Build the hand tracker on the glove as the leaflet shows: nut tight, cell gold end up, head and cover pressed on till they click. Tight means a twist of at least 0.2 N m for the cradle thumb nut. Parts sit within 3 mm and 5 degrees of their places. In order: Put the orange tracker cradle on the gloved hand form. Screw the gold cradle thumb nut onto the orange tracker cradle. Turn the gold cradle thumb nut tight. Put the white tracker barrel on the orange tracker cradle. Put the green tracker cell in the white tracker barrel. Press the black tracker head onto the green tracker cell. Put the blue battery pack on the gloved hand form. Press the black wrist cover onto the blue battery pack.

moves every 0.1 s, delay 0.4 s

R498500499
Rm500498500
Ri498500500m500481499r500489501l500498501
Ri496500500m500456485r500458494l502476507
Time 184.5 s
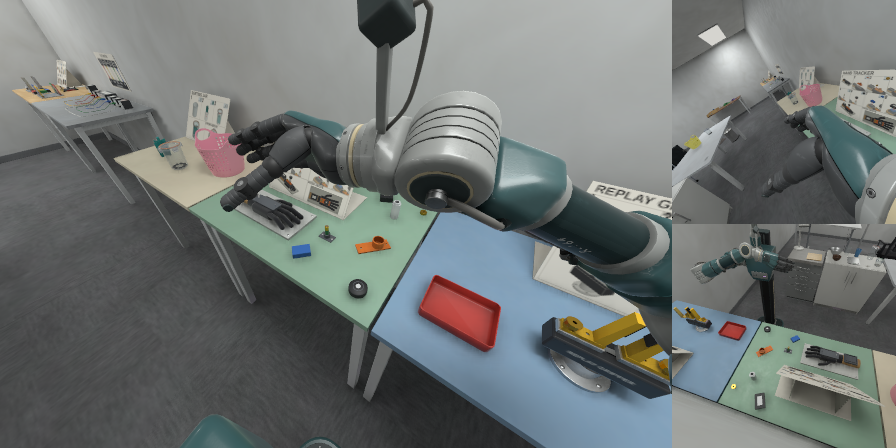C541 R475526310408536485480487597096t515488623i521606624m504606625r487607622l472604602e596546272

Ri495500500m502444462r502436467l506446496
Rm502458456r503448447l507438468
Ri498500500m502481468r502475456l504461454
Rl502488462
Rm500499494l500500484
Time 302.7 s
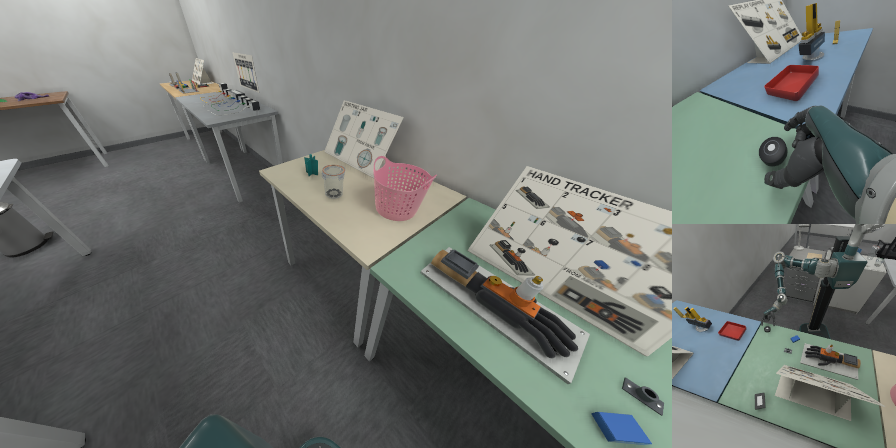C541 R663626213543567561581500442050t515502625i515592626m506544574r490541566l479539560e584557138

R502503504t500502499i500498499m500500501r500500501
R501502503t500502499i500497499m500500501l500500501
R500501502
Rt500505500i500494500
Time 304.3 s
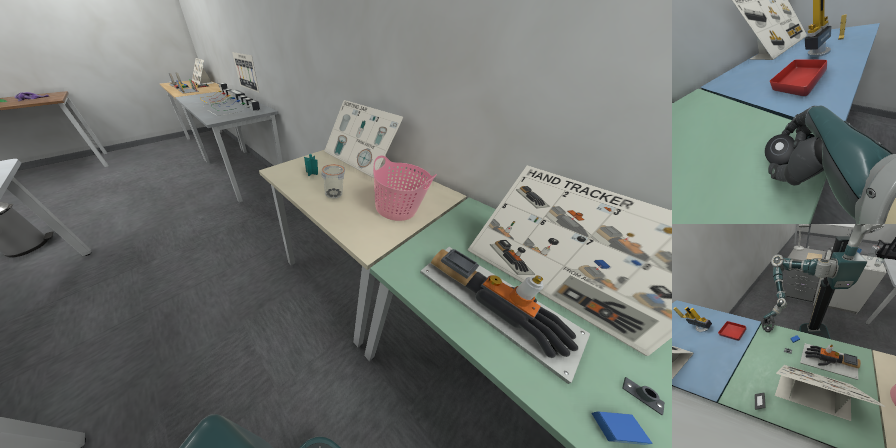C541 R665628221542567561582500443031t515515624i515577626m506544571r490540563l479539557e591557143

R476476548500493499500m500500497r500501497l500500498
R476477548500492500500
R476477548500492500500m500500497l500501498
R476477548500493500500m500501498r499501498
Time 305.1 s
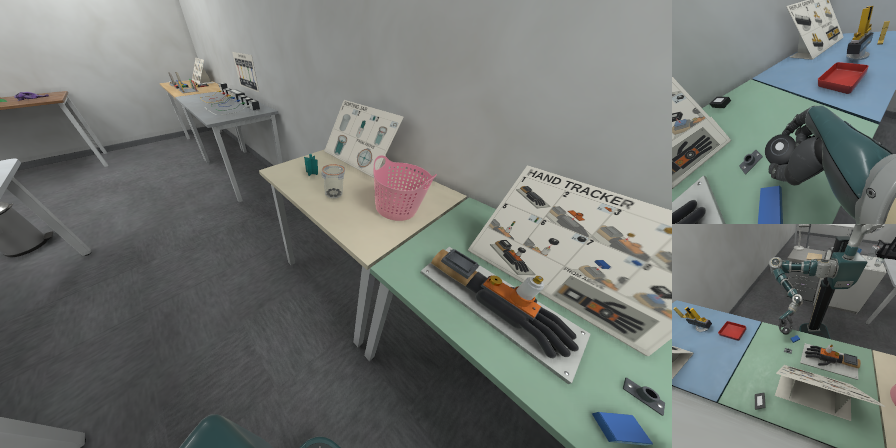C541 R647609258531567568591500459031t515515625i515577625m506544564r491541557l479540552e607555159

R476478548500493500500e519489544
R475478548500493500500
R475479548500493500500
R475481548500493500500e511485547
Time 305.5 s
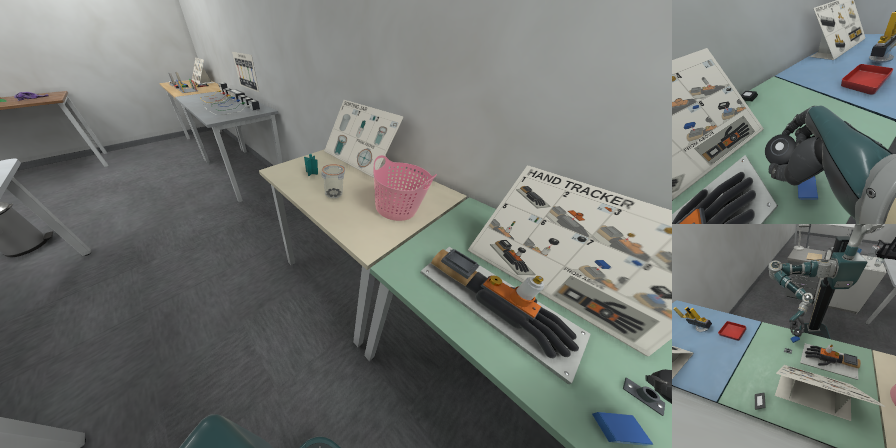C541 R637600277524566571595500468031t515515625i515577625m506545563r490543556l478541551e617553175

R475482549500493500500e508482549
R475485548500493500500e504483549
R476491545500493500500
R480497537501494500500
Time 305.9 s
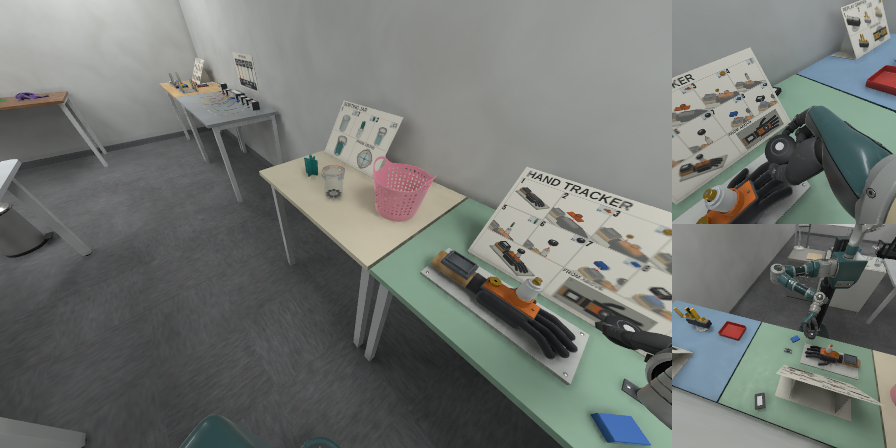C541 R629594294517567572597501476031t515515625i515577625m506545563r490543556l478542550e622551189

R486506525
R492509514500498500500
R496508505
R498504501
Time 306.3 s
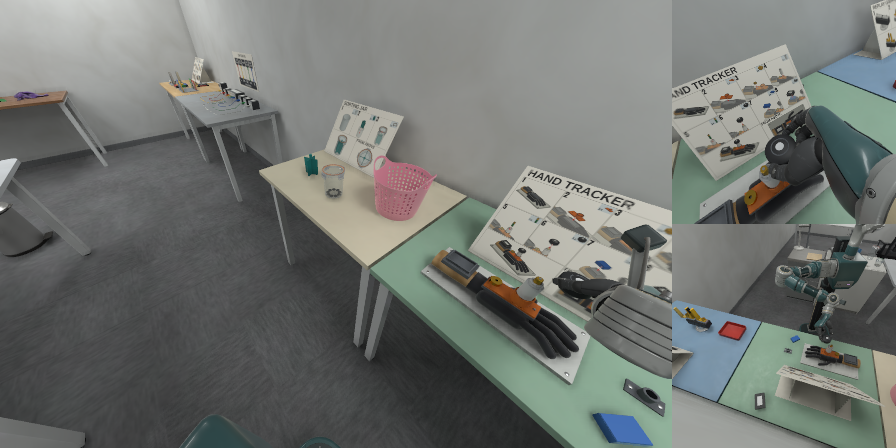C541 R618587315509567574599501487031t515515625i515577625m506545563r490543556l478542550e624544213

R498503499t503523495
hold
hold
hold
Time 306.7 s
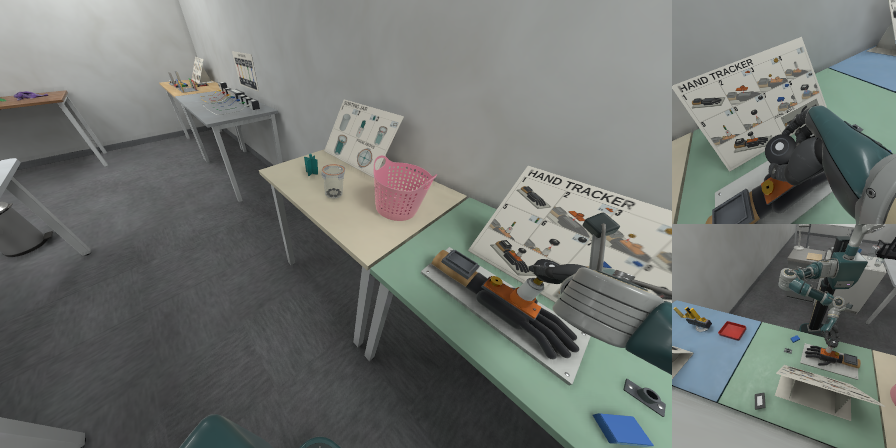C541 R616590321507567574599501489031t515515625i515577625m506545563r490543556l478542550e624544217

hold
hold
hold
R498499499
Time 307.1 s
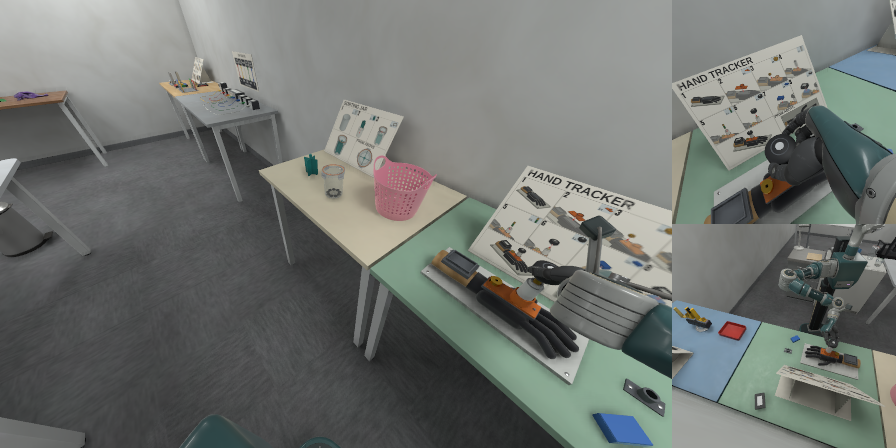C541 R615591321507567574599501489031t516515624i515577625m506545563r490543556l478542550e624545217

hold
hold
R499499499
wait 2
R498500500500500499500
R498503500
R498505500
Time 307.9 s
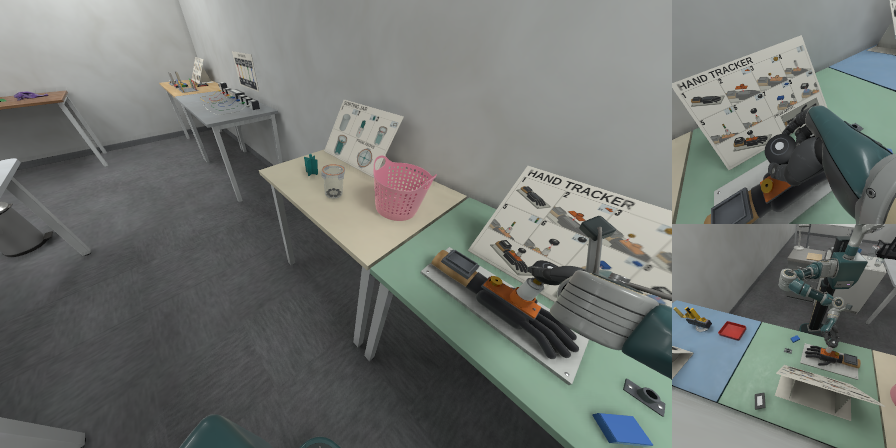C541 R615591321507567574599501489031t516515624i515577625m506545563r490543556l478542550e624545217

R498505499500500499500
R498505499
R498506499
R499506500
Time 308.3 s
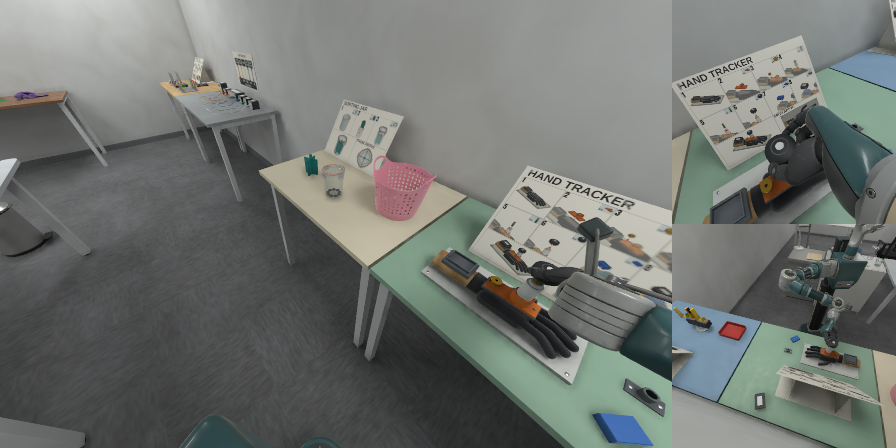C541 R615592321508567574599500489031t516515624i515577625m506545563r490543556l478542550e624546217

R499505500e499499503
R499504500t501522496
R498503500
R498504499
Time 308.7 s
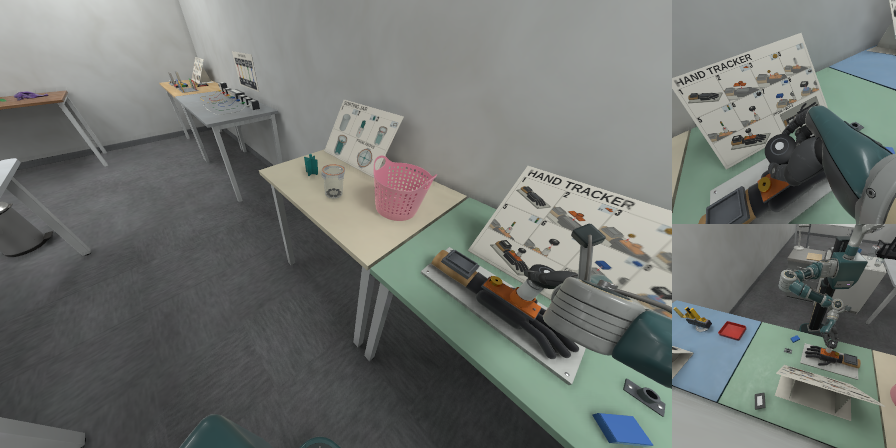C541 R615595320508567574599500489031t516515624i515577625m506545563r490543556l478542550e624546218

R499499500
hold
R499499500
hold
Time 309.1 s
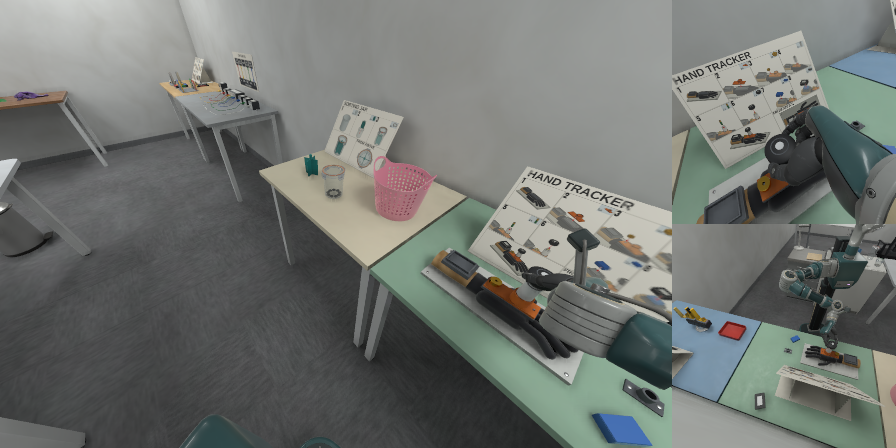C541 R615597321508566574599500489031t516515624i515577625m506545563r490543556l478542550e624547219

hold
hold
Rt500523495i503476494
R498499499500500499500t501536489i505463488r500499501l500500501
Rt502544485i506456483
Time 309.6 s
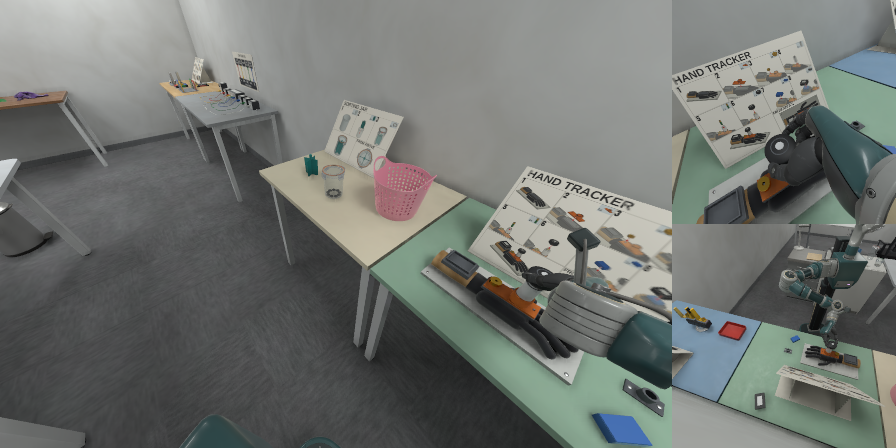C541 R615596321508567574599500489031t516515624i515577625m506545563r490543556l478542550e624547218

R498501500500500499500t503545484i504456482
R499503500r500501500
R499506500t506544484i504455482
R499507500
R499509500
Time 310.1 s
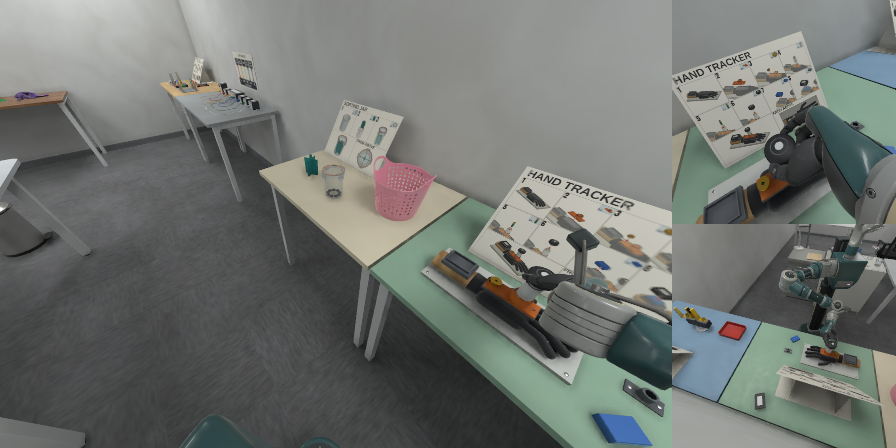C541 R615596320509567574599499489030t513516624i518577626m506545563r490543556l478542551e624547219

R500510500
R500512499e500510500
R499512499e500513500
R499512499e500511500
